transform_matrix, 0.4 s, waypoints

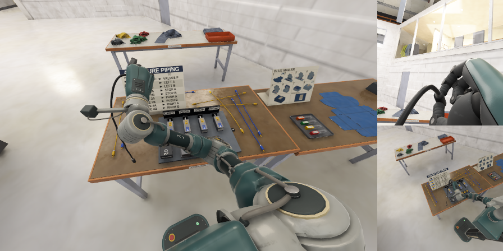R 578 -16 1337, 94 0 -34, 31 -43 85, 2, tips 18 35 107, 19 60 108, 6 43 68, -9 40 61, -19 36 57. Base. Head -23 50. Camera 124 -32 1561, 59 -25 -77, -39 -92 0
matrix: 0.146 0.311 0.939 0.578 0.902 -0.432 0.003 -0.016 0.407 0.846 -0.343 1.337; gripper: 0.002; thumb: 0.018 0.035 0.107; index: 0.019 0.060 0.108; middle: 0.006 0.043 0.068; ring: -0.009 0.040 0.061; little: -0.019 0.036 0.057
base: 0.000 0.000 0.000
head: -0.398 0.880

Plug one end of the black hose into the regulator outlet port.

matrix: 0.150 0.309 0.939 0.579 0.900 -0.436 0.000 -0.017 0.410 0.845 -0.344 1.337; gripper: 0.001; thumb: 0.021 0.058 0.091; index: 0.023 0.037 0.091; ring: -0.010 0.040 0.062
base: -0.013 -0.067 0.025
head: -0.397 0.878
